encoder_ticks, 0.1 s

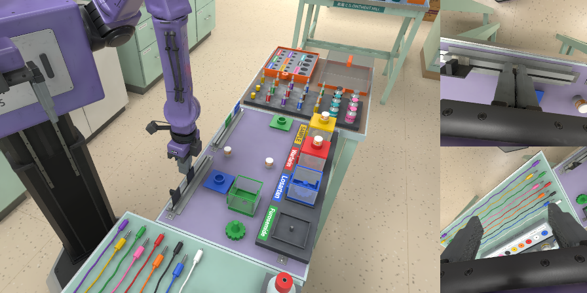R joints 143 29 72 112 104 103 -139, 355 -47 410, 0 0 -100, 0 100 0, 94. L joints 136 3 -5 136 36 -5 -13, 313 270 65, -5 -2 -100, -44 90 0, 7. Torso joints 822. Base. Camera 840 -46 704, -56 48 -68, 65 76 0
3673,2379,2872,3319,3230,3217,468,94,3601,2080,1990,3592,2455,1990,1899,7,822,0,0,2048

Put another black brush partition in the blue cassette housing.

3674,2380,2872,3321,3230,3217,469,94,3665,2047,1973,3614,2468,1928,1925,0,822,0,0,2048
